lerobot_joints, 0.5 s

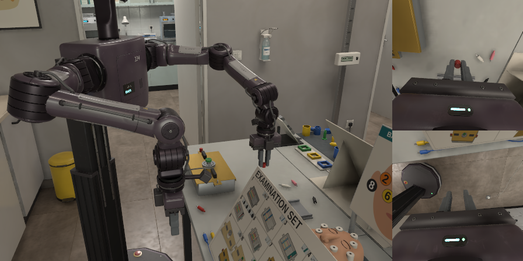R joints 105 64 -121 102 -72 3 -87, 455 -350 163, 0 0 -100, 54 -84 0, 28. L joints 90 20 -114 62 -68 11 -102, 592 167 113, 0 1 -100, 83 56 0, 15. Torso joints 856. Base. Camera 779 -949 709, -36 85 -38, 93 38 -3
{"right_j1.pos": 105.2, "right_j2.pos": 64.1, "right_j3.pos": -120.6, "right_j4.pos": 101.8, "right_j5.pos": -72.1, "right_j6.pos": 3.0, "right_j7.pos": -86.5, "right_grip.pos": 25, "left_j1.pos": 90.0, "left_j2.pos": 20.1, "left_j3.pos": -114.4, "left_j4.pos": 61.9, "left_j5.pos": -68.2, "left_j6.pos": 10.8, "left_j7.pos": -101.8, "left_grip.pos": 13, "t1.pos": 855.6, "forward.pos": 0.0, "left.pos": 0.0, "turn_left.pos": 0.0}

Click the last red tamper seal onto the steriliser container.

{"right_j1.pos": 105.8, "right_j2.pos": 64.0, "right_j3.pos": -121.2, "right_j4.pos": 101.8, "right_j5.pos": -72.0, "right_j6.pos": 3.2, "right_j7.pos": -86.4, "right_grip.pos": 25, "left_j1.pos": 93.5, "left_j2.pos": 23.1, "left_j3.pos": -111.0, "left_j4.pos": 89.4, "left_j5.pos": -70.7, "left_j6.pos": 3.4, "left_j7.pos": -79.6, "left_grip.pos": 0, "t1.pos": 854.2, "forward.pos": 0.0, "left.pos": 0.0, "turn_left.pos": 0.0}
